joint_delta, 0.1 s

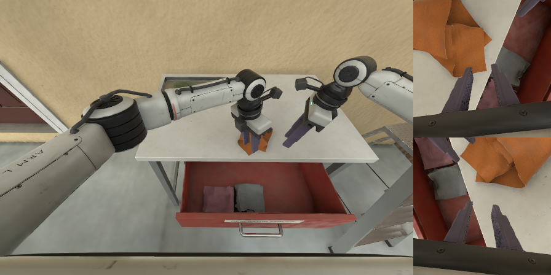R joints 64 55 -63 93 84 -90 -29, 486 -290 882, 0 18 -98, 89 -45 -8, 36. L joints 76 -11 -85 54 80 -76 5, 484 -161 851, 0 -22 -97, -86 -50 12, 36. Torso joints 366. Base. Head 0 52. Camera 145 0 1328, 62 0 -79, 0 -100 0

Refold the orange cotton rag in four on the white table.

R500501500501500500501500 L498501493512488507517500 B500500500 E500501
